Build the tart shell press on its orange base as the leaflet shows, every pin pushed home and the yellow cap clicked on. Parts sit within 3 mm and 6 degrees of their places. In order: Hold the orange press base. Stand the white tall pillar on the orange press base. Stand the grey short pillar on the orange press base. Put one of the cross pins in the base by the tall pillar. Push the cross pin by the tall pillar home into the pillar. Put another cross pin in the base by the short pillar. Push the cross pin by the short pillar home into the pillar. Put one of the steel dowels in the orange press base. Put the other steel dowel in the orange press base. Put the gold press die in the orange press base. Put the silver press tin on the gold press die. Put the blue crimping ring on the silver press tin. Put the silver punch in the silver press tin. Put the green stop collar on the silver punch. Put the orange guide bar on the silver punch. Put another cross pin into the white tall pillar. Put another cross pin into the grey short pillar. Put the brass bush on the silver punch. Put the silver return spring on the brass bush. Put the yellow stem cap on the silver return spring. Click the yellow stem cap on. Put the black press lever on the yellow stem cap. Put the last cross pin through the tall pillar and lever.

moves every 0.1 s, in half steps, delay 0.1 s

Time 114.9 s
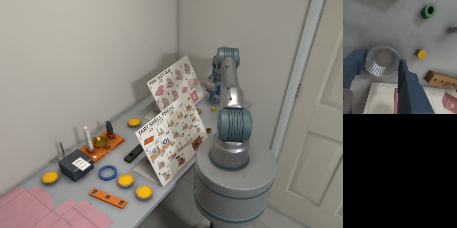C537 R567769648489598483449480417076e571657576

R444438440
R434432431
R428430425
R427432423
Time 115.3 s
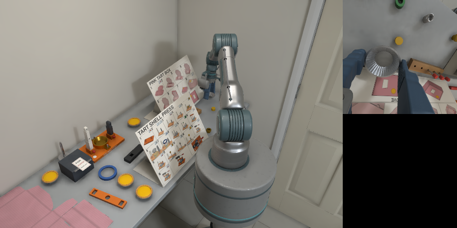C537 R555757636489598484449481416076e565641570

R425436424
R422438424496500500500
R419442423
R417446422496502500500
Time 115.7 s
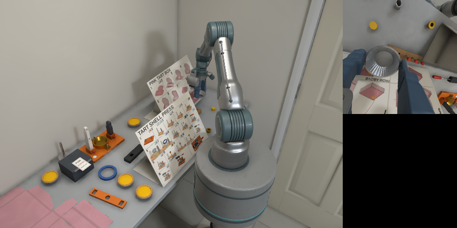C537 R539744620490598483449480417076e557623559

R414450422494500501500
R413454422
R412458423496498500500
R408462423496498500500
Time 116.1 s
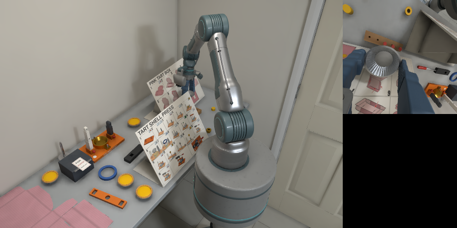C537 R518733601490598481449478417076e546609545

R406468424497496502500
R405474425495494503500
R404478425495492503500
R401480425497492502500
